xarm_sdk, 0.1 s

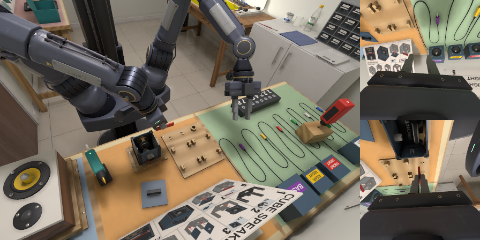R 411 13 133, 5 38 -93, -99 11 0, 4. L 554 249 183, 58 -29 -76, 45 90 0, 35. Base. Camera 750 -189 627, -50 41 -76, 56 82 8
right.set_servo_cartesian([410.7, 12.6, 133.2, -179.9, 22.2, -96.5])
right.set_gripper_position(29)
left.set_servo_cartesian([553.8, 249.2, 183.3, -179.8, 40.2, 153.7])
left.set_gripper_position(273)
base.move(0.0, 0.0, 0.0)

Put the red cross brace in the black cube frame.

right.set_servo_cartesian([414.4, -38.5, 136.8, -180.0, 19.7, -96.5])
right.set_gripper_position(0)
left.set_servo_cartesian([553.7, 249.2, 183.3, -179.8, 40.2, 153.7])
base.move(0.0, 0.1, 0.0)
